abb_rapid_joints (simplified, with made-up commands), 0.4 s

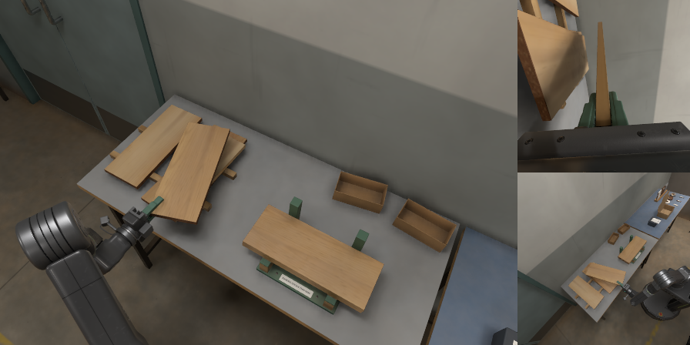R joints -64 57 87 72 -76 57, 498 391 145, 100 -5 -3, 3 -1 100, 16. Torso joints 471. Base. Camera 124 -196 1148, 51 31 -80, 52 -86 0
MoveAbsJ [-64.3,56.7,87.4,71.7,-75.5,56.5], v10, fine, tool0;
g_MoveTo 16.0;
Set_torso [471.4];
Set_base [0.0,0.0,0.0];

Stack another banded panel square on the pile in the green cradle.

MoveAbsJ [-53.8,50.9,112.5,40.4,-78.0,79.0], v400, fine, tool0;
g_MoveTo 0.0;
Set_base [0.0,0.2,0.0];
